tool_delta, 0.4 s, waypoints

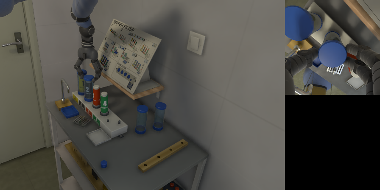R -248 618 1208, 0 100 0, 98 0 -22, 52, tips 0 -40 177, 15 36 178, -15 35 179. Base. Camera 814, 4 51 86, 100 -8 0

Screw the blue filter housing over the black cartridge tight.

R501500500500500501482t500516496i500489497m500488497 B500500500
